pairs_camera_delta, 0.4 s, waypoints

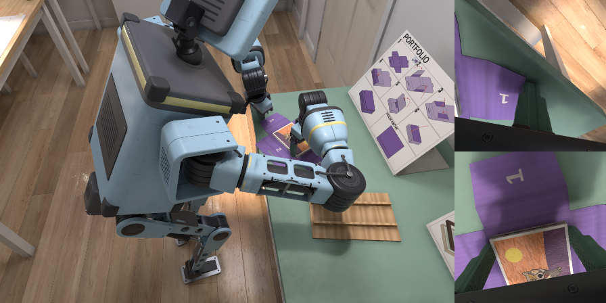R 274 -18 1149, 6 63 78, -83 47 -31, 93. L 134 -136 1258, 22 50 84, -55 -65 53, 0. Base. Camera 918, -6 -62 -78

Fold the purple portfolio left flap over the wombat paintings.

R: position x=-1 y=+4 z=+4 rotation rx=+0.0 ry=-0.1 rz=+0.1 grip=-9 | L: position x=+3 y=-4 z=-11 rotation rx=-0.1 ry=+0.1 rz=+0.0 grip=+1 | base forward=+0 left=+0 turn_left=+0.0
